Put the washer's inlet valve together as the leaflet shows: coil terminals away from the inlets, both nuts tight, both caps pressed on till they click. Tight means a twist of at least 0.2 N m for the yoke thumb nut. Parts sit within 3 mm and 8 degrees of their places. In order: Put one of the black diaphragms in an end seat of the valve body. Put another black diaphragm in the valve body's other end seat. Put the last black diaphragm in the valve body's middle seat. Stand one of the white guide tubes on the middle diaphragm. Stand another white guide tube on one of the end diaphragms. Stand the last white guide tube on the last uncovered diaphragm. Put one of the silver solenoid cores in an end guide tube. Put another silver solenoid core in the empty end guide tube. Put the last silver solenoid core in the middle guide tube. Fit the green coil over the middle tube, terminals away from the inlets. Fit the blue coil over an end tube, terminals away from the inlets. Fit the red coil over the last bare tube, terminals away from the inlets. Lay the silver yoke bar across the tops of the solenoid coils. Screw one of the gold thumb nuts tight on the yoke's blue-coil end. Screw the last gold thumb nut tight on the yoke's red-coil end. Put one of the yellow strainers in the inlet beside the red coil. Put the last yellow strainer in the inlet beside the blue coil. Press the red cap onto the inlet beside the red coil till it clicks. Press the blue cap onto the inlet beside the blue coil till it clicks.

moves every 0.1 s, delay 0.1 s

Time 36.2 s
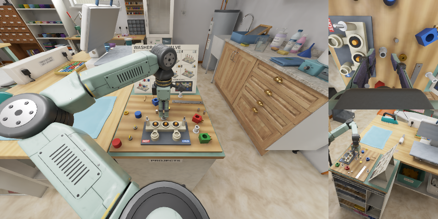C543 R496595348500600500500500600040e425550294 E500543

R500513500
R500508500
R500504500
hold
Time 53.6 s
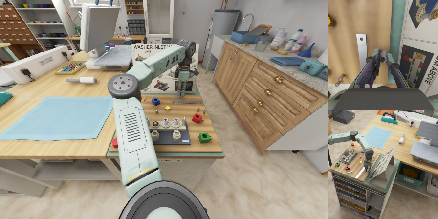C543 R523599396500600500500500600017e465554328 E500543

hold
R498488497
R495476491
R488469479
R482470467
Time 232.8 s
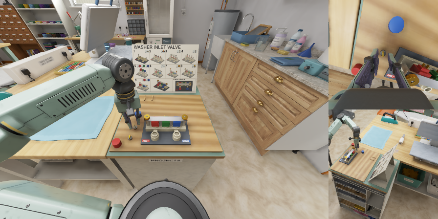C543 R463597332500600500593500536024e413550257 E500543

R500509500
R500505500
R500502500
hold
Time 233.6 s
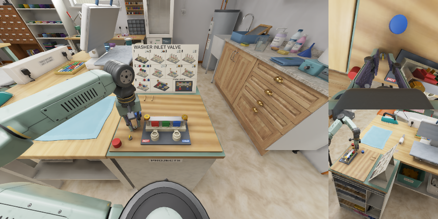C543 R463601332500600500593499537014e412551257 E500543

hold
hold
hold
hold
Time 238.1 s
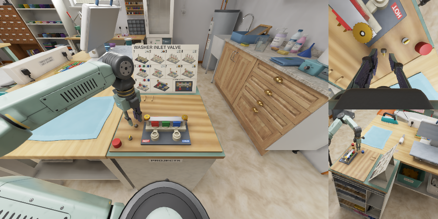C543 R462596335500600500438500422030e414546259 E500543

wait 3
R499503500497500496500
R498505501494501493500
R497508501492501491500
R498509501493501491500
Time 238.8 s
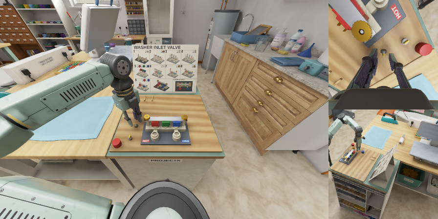C543 R462598335509599493437500423030e413550261 E500543

R499509501496500495500
R500508500
R500507500
R500505500500500500500
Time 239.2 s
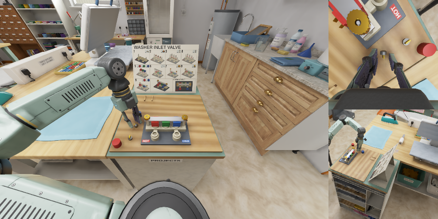C543 R461601336513599489437500423030e412553262 E500543

R500503500
R500502500
hold
hold
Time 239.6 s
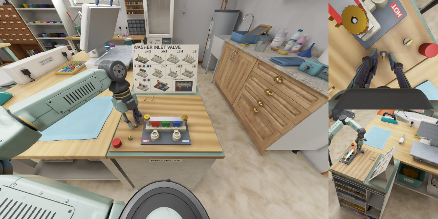C543 R461602336513598489437500423030e412554262 E500543

R500500500500500500470
hold
hold
hold
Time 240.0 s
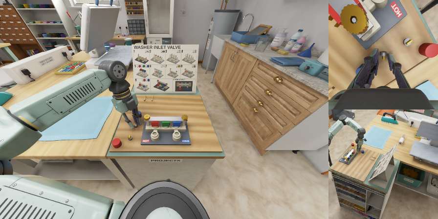C543 R461602336513598489437500423017e412554262 E500543

hold
hold
hold
hold
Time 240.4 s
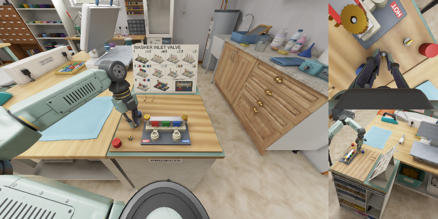C543 R461602336513598489437500423017e412554262 E500543

R500491501500499500500
R501482503500498500500
R502480506501496502500
R502485509502493503500
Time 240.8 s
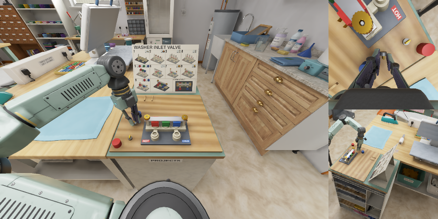C543 R462597337513599490439500421017e413550263 E500543

R504489512503492505500
R505491513505491507500
R508493515506490509500e507490511
R510495516507489512500e506496517
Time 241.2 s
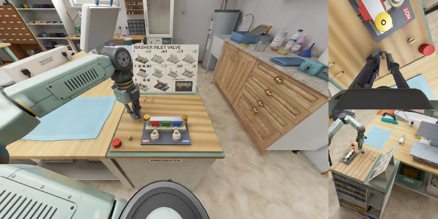C543 R464593342504600497450500413017e416544266 E500543

R512498516508488515500e507499525
R513500517508487517500e512492528
R515502517508488519500e517490534
R516504516508489521500e523488538
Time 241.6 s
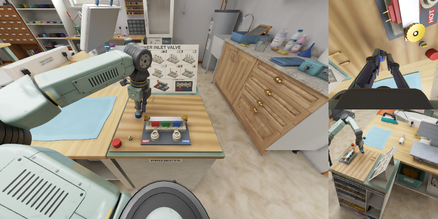C543 R469593349480598507467500406017e421542278 E500543

R516506516507489522500e527492544
R516508515506490522500e532492546
R515509513505492521500e534489541
R513510510504493518500
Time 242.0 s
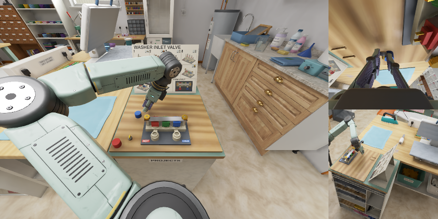C543 R476596356449585510481500402017e434538297 E500543

R510510507503495513500
R506511505502497509500
R503507502
R501502500500499501500
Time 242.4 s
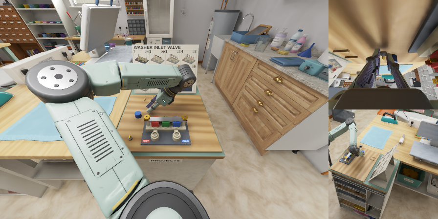C543 R479600358436577509486500401017e443536305 E500543

hold
hold
hold
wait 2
R500502500
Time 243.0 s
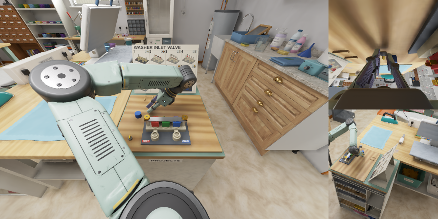C543 R479600358436577509487500401017e443536305 E500543

R500503500
R500503500
R500502500500500500514
hold
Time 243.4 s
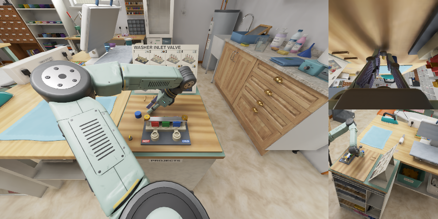C543 R479601358436577509487500401017e443537305 E500543

hold
hold
R500500500
hold
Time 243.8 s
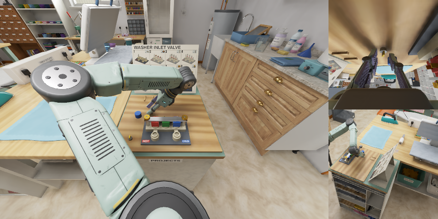C543 R479601358436577509487500401031e443537305 E500543

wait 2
R500494500499501497500
R500489500499502494500
R500488499498503489500
R501490499497505485500
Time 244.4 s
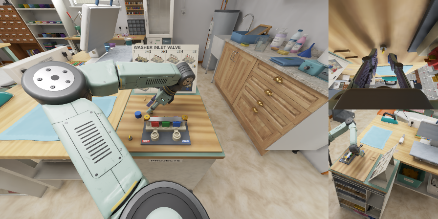C543 R479598358444582509484500401031e439537302 E500543

R501492500496506481500
R500494500496506478494
R500496500495506478500
R500498500495506478500
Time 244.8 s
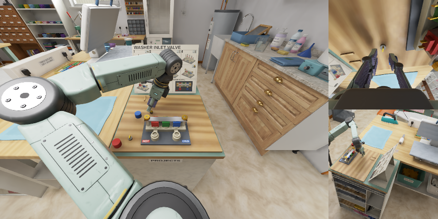C543 R479595358471595507476500403026e429544294 E500543

R501500501494506480500
R500501500495505483500
R500503500496503487500
R500504500497502492500
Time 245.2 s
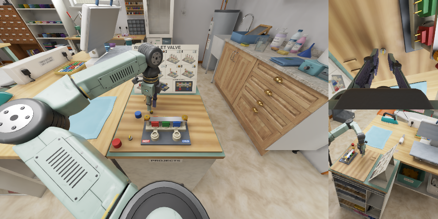C543 R479595358496600502469500405025e422553291 E500543

R500503500498501496500
R500502500
hold
hold
hold
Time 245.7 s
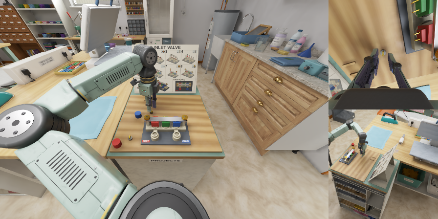C543 R479596358500600500468500405025e422555291 E500543

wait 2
R500503500500502500500
R500506500500504500500
R500509500e498509501
R500510500
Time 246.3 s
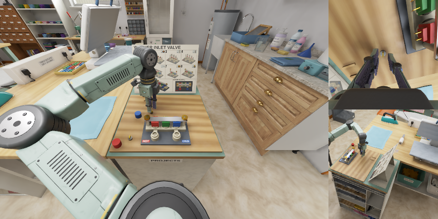C543 R479598358500600500465500406025e421556291 E500543

R500508500
R500505500
hold
hold
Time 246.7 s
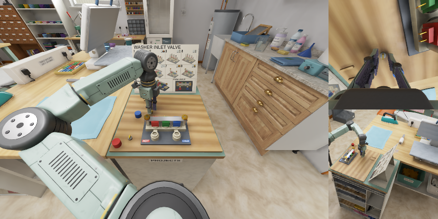C543 R479600358500600500465500406025e421558291 E500543

R500500501500500500475
hold
hold
hold
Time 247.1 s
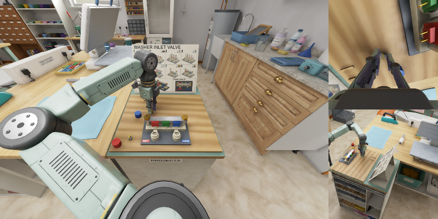C543 R479600358500600500465500406010e421558291 E500543

hold
hold
hold
hold
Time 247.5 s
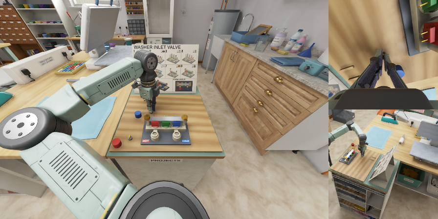C543 R479600358500600500465500406003e421558291 E500543

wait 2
R500489498
R501476496500499500500
R502464491500498500500
R503459484500496500500
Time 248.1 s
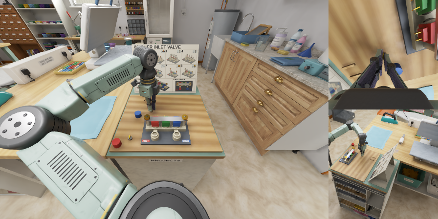C543 R480594357500600500465500406003e422553290 E500543

R504461474500493500500
R506466466500491500500
R508474460499490500500e496485477
R509483456499488499500e494489474
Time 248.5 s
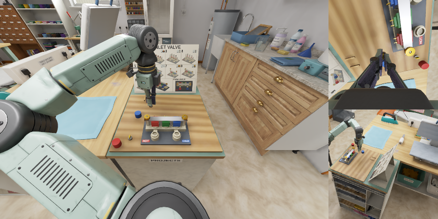C543 R482578345500600501475501403003e422544282 E500543

R509494453499487499500e492492470
R508504452499488500500e492495470
R508516458499489500500
R506524467498491499500
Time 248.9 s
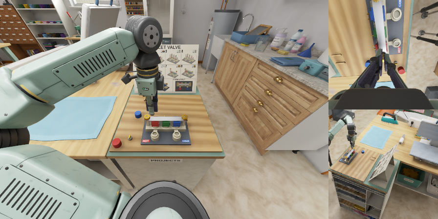C543 R485577326499600501492501400003e418542269 E500543

R504527478498494499500
R502524488499497499500
R501519495
R501511498
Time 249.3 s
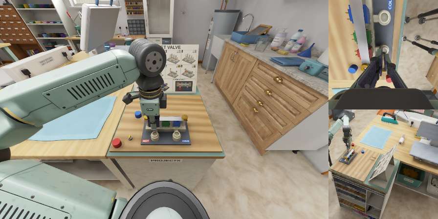C543 R487587318500600500500500400003e416545265 E500543

R500505499
hold
hold
hold
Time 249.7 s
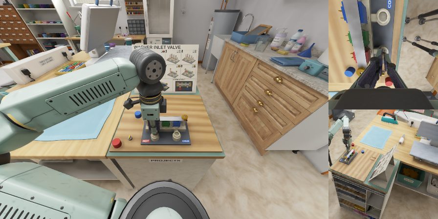C543 R487589317500600500500500400003e415546265 E500543

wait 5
R500501501
R500502501500499500500
R500502500
R500502500
R500503500
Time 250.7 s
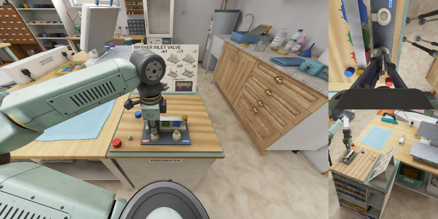C543 R487590318500600500501500400003e415546265 E500543

R500505500
R500507500
R500508500
hold
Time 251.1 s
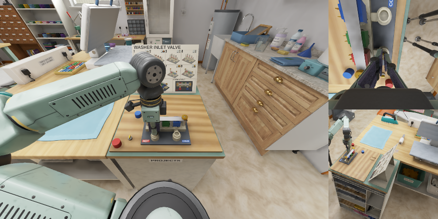C543 R487592318500600500501500400003e415547265 E500543

R500502500
hold
hold
R500500500500500500510
hold
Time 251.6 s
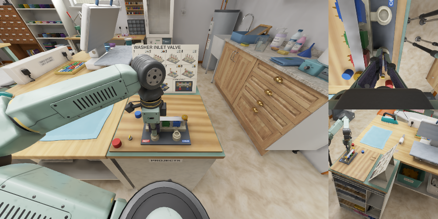C543 R487593318500600500501500400006e415547265 E500543

hold
hold
hold
hold
R499488500500502500500
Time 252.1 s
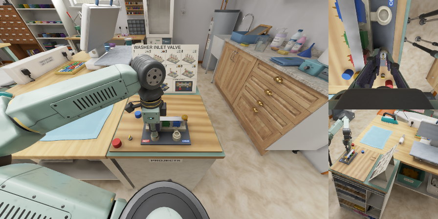C543 R487593317500600500501500400016e415547265 E500543

R497475500500506500500
R489468500500519500500e498507504
R480469500500532500508e496510500
R474481500500543500500e495507488
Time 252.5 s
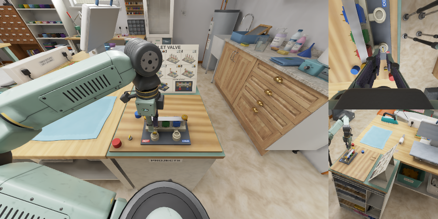C543 R482581318501600500475501403016e414548265 E500543

R471496500500548501500e496499474
R470509500500551501500e496502472
R470516500500550501500e496503471
R472521500500547500500e496506473
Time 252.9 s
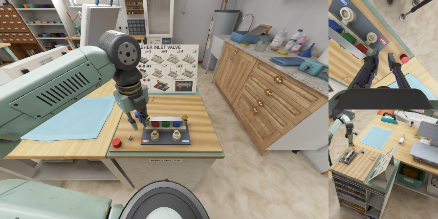C543 R470583318500600500418500443024e412550254 E500543

R474523500500545500500e496509476
R479523500500537501500e496511482
R484522500501528501500e498508486
R491516500501516500500e500502489
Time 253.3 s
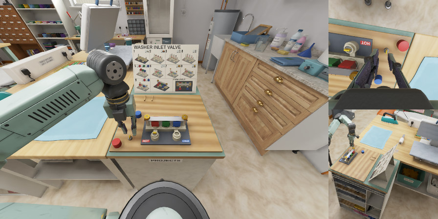C543 R461592318500600500400500493024e411554246 E500543

R495511500500508500500e501497492
R498505500e501496496
hold
hold
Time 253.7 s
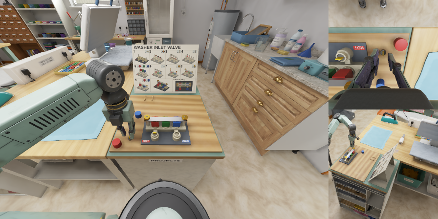C543 R460596318500600500400500501024e411553244 E500543

R500500500
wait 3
R500503500500502500500
R500506500
R500509500500502500500
R500510500
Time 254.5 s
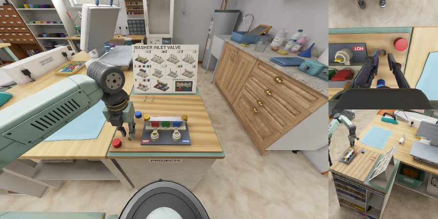C543 R460597318500600500400500502024e411554244 E500543

R500509500
R500506500
R500503500
hold
